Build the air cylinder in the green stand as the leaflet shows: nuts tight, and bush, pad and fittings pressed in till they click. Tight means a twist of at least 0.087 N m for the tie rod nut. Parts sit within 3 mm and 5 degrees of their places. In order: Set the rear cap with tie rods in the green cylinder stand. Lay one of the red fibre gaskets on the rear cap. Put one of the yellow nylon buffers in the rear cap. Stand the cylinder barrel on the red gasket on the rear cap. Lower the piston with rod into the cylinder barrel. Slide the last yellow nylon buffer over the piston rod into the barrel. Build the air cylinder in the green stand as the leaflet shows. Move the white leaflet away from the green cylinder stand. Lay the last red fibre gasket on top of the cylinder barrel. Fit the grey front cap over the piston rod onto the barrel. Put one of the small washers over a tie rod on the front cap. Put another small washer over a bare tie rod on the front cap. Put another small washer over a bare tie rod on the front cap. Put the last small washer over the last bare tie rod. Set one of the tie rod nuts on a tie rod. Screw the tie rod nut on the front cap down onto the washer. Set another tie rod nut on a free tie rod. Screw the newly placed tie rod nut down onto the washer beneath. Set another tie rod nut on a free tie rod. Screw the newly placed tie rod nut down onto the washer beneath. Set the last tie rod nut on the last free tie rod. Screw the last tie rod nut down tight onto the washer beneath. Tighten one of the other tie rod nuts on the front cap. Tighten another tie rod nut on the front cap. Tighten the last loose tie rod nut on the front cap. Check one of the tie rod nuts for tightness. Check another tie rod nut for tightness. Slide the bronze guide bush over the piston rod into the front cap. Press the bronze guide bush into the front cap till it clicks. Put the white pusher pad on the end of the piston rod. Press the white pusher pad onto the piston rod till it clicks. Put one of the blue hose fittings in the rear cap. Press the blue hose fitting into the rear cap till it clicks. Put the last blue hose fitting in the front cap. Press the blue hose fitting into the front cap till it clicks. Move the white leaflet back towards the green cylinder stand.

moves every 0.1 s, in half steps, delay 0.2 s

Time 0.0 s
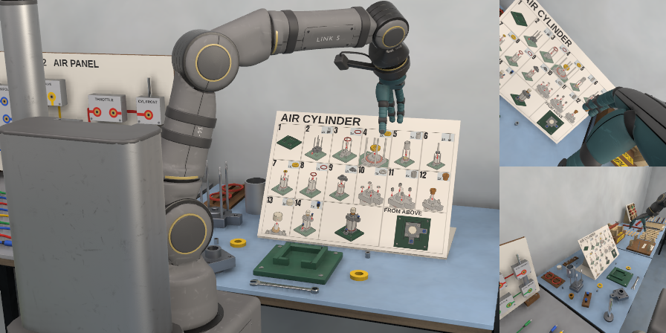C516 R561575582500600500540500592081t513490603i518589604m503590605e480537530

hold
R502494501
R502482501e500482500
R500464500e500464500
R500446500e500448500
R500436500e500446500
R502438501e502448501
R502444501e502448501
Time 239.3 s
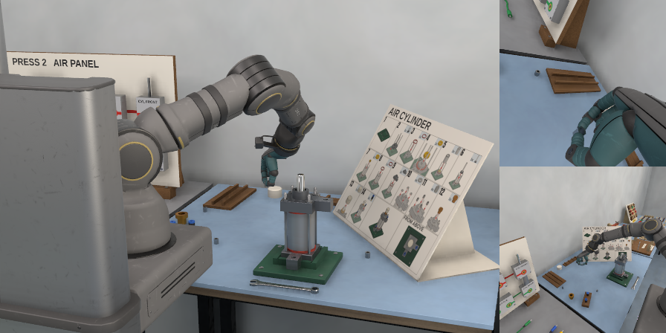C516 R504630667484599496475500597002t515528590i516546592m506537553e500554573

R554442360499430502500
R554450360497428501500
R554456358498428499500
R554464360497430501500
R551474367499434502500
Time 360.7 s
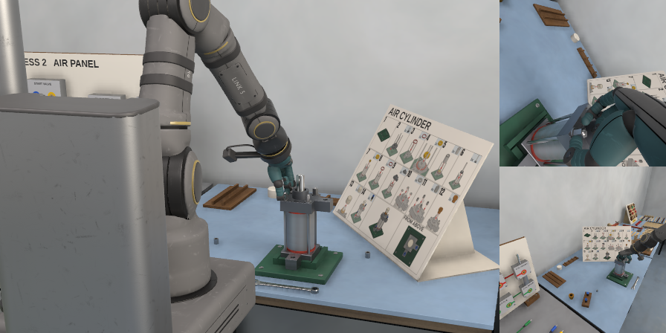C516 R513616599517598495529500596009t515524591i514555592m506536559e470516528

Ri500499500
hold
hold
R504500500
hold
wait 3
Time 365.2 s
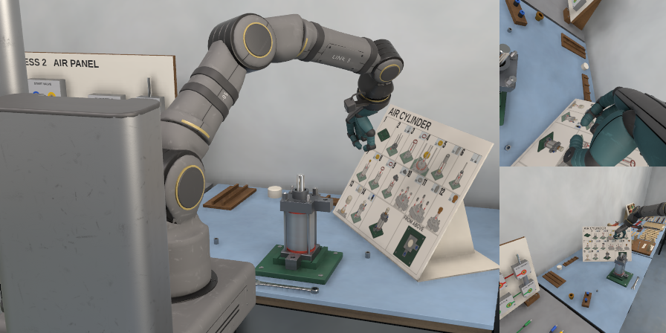C516 R554595610518598502462505592008t515525591i515554592m506536562e494533543

R507500499504498502500
R503500499502500501500
R500500500
hold
hold
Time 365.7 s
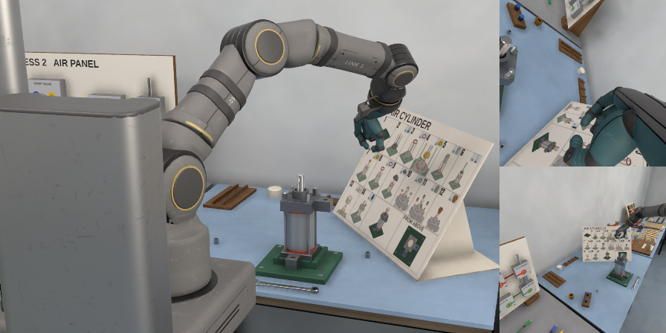C516 R557595610516598507459500591008t515525591i515554592m506536562e499535542

hold
R500524500
R500552500
R500584500
R500598500
R501606498
R500608500
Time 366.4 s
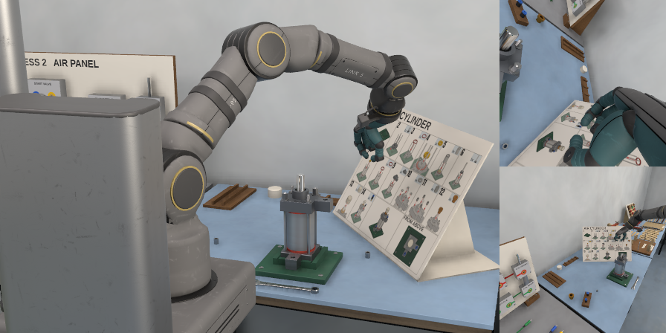C516 R557602610516598507459500591008t515525591i515554592m506536562e500536543

R502608501
R500608500
R501606498
R498602499
R500586500
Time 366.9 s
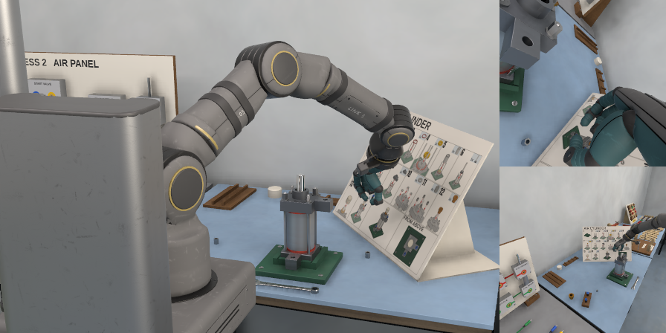C516 R557626610516599507459500591008t515525591i515554592m506536562e505545546

R500566500e512538512
R500536500
hold
R500502500
hold
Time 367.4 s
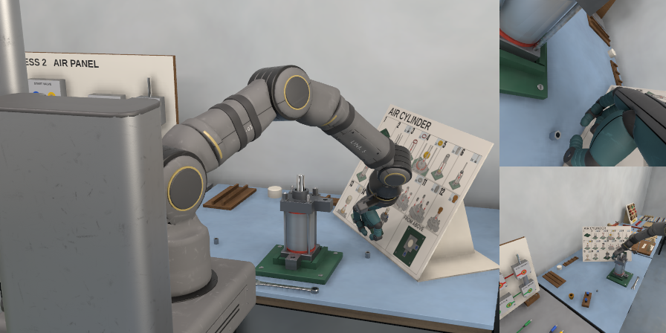C516 R557643610516599507459500591008t515525591i515554592m506536562e509554548

hold
R499524497500492500500t500497500i500503500
R499546497500484500500
R499558497
R500546500500492500500
R498526499
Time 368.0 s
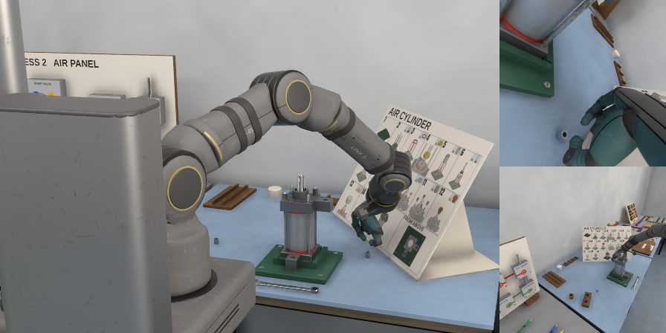C516 R557646610516599507457500590009t515524591i515555592m506536562e510557548

hold
R500502500
hold
hold
Rt500503500i500497500
Rt500505500i500495500
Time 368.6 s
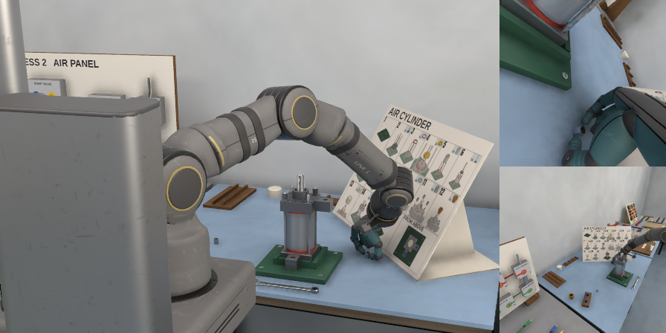C516 R557653610515599508452500588012t515522591i515557592m506536562e512562548

Ri501495500
Ri501494500
Ri501494500
Rt500501500i500494500
Rt500502500i501494500
Rt500498499i500499499
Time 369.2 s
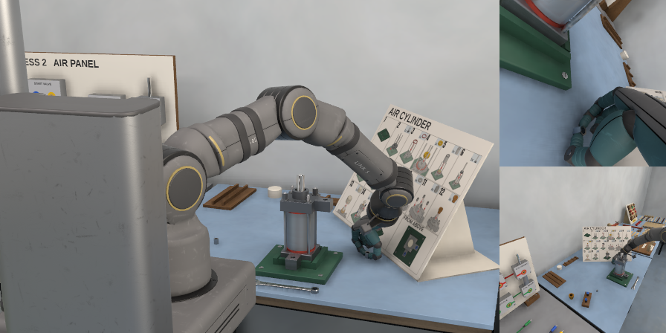C516 R557653610515599508452500588004t515527591i515551592m506536562e512562548

Rt500502498i500497498m500500499
Rt501505496i501495496m500500497
Rt501508496i501494496
Rt501506497m500500497
Rt500507497i501493496m500500497
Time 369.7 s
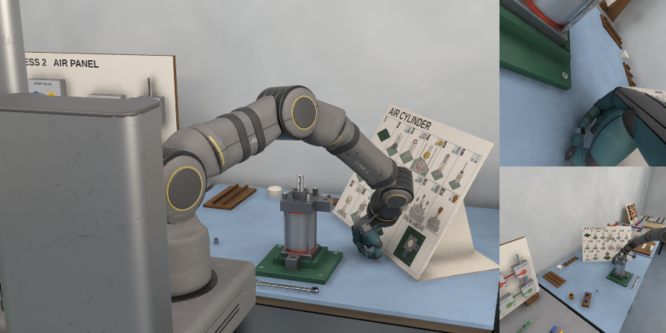C516 R557653610515599508452500588002t515527590i516546592m506536561e512562548

hold
Rm500500497
hold
R500496500
R500484500t501507497m500500498
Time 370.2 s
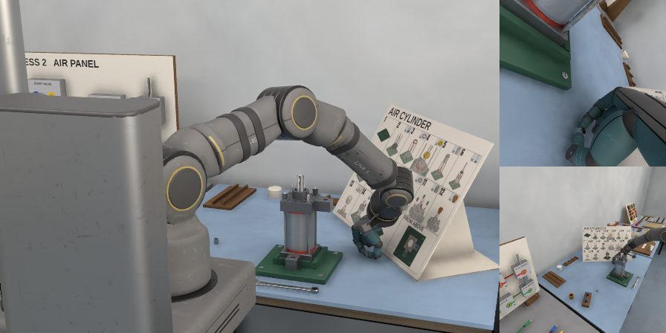C516 R557653610515599508452500588001t514528590i516546591m506537557e512562548

R500468500
R500446500
R500426500m500501498
R500402500
R500384500
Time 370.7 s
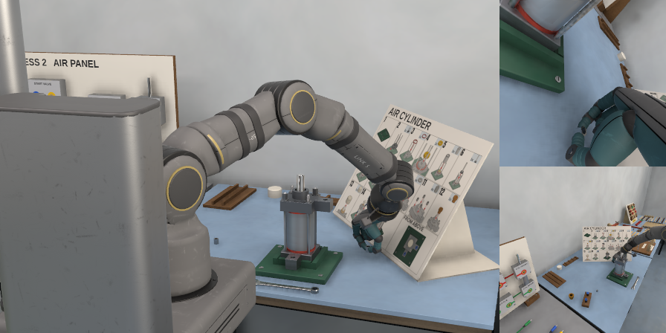C516 R557649610515599508452500588001t515528590i516546591m506537554e511559548

R500372500
R500372500e468442488
R500392500
R500416500
R500450500
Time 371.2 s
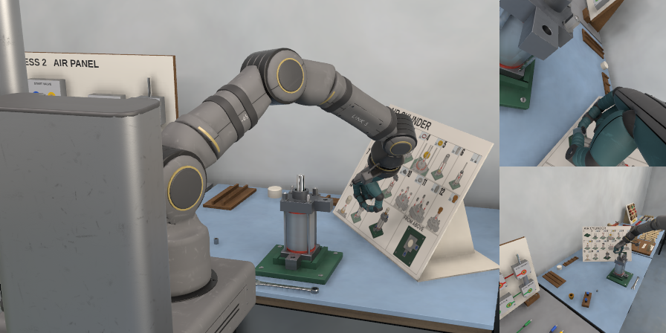C516 R557625610515598508452500588002t515528590i516546591m506538553e506545545

hold
hold
hold
B500501500
B500506500
B500517500
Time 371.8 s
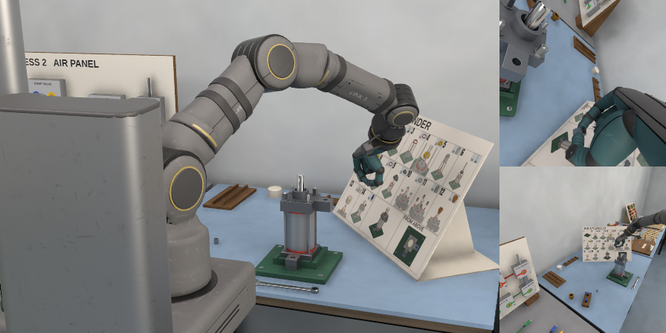C516 R557614609515599508452500588002t515528590i516546591m506538553e503541544

B501531500
B501544499
B501554499
B500562499
B501567499
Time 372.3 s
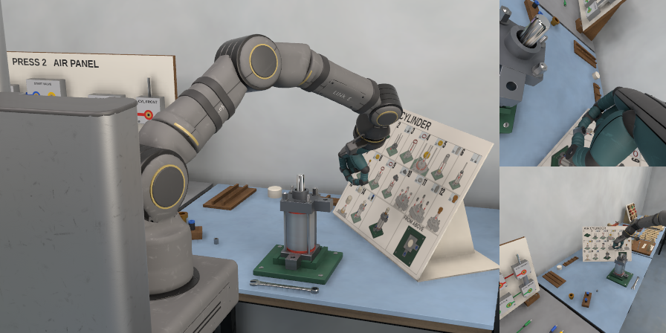C516 R550614612515599508452500588002t515528590i516546591m506538553e493541548

B501570499
B501570499
B501568499
B501562499
B501554500
